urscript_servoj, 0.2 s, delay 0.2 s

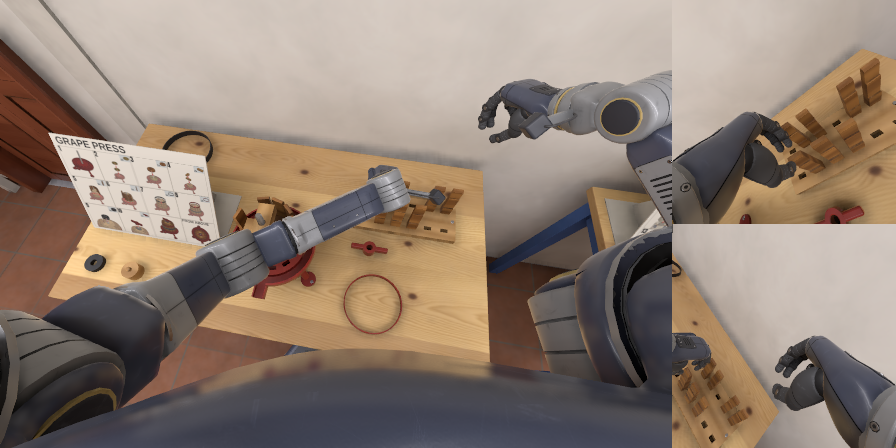R joints 92 69 -83 112 68 -57 6, 467 -342 408, 17 4 -98, 96 20 17, 16, tips 15 31 124, 24 63 125, 6 62 125, -10 40 66, -22 39 59. L joints -25 39 -50 56 -2 -63 59, 475 -174 166, 0 0 -100, -96 26 0, 21, tips 15 -29 124, 24 -65 125, 6 -66 125, -10 -40 66, -21 -39 59. Torso joints 805. Base. Head -5 65. Camera 94 -8 844, 42 -4 -91, -9 -100 0
servoj([1.6021, 1.2058, -1.4505, 1.9586, 1.1911, -0.9933, 0.1066]) # right
rq_move(212) # right
set_thumb([0.015, 0.031, 0.124]) # right
set_index([0.024, 0.063, 0.125]) # right
set_middle([0.006, 0.062, 0.125]) # right
set_ring([-0.010, 0.040, 0.066]) # right
set_little([-0.022, 0.039, 0.059]) # right
servoj([-0.4371, 0.6826, -0.8741, 0.9841, -0.0388, -1.0912, 1.0253]) # left
rq_move(198) # left
set_thumb([0.015, -0.029, 0.124]) # left
set_index([0.024, -0.065, 0.125]) # left
set_middle([0.006, -0.066, 0.125]) # left
set_ring([-0.010, -0.040, 0.066]) # left
set_little([-0.021, -0.039, 0.059]) # left
set_torso([0.805])
set_base([0.000, 0.000, 0.0000])
set_head([-0.0886, 1.1350])

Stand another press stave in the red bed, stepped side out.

set_thumb([0.015, 0.032, 0.124]) # right
set_index([0.024, 0.062, 0.125]) # right
set_middle([0.006, 0.063, 0.125]) # right
set_little([-0.021, 0.040, 0.058]) # right
servoj([-0.4551, 0.6824, -0.9073, 0.8920, -0.0424, -1.0106, 1.0775]) # left
rq_move(216) # left
set_thumb([0.015, -0.034, 0.123]) # left
set_index([0.023, -0.062, 0.125]) # left
set_middle([0.006, -0.063, 0.125]) # left
set_base([0.000, 0.000, -0.0002])
